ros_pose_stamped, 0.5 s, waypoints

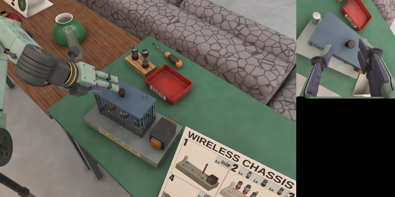R 601 -44 251, 60 8 -80, 69 -56 46, 50. Base. Camera 452 -512 833, 32 49 -81, 83 -56 -2
pose: {position: {x: 0.6009, y: -0.0437, z: 0.2514}, orientation: {x: 0.832, y: 0.454, z: 0.296, w: 0.115}}
gripper: {position: 0.0501}
base: {forward: 0.0000, left: 0.0000, turn_left: 0.000}

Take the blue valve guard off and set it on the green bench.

pose: {position: {x: 0.6075, y: -0.0639, z: 0.2446}, orientation: {x: 0.922, y: 0.077, z: 0.378, w: -0.012}}
base: {forward: 0.0003, left: -0.0004, turn_left: 0.000}
